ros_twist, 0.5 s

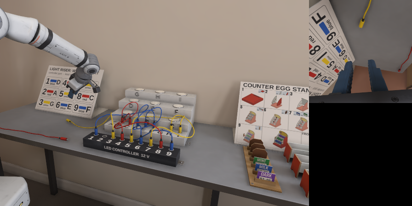R 217 535 178, -54 46 -70, -39 -88 -27, 25. Base. Camera 584 -418 427, 4 96 -29, 100 -3 3

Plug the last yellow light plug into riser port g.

twist: {linear: {x: -0.084, y: 0.094, z: -0.161}, angular: {x: -0.16, y: 0.62, z: -0.46}}
gripper: {position: 0.025}
cmd_vel: {linear: {x: 0.000, y: 0.000}, angular: {z: 0.000}}
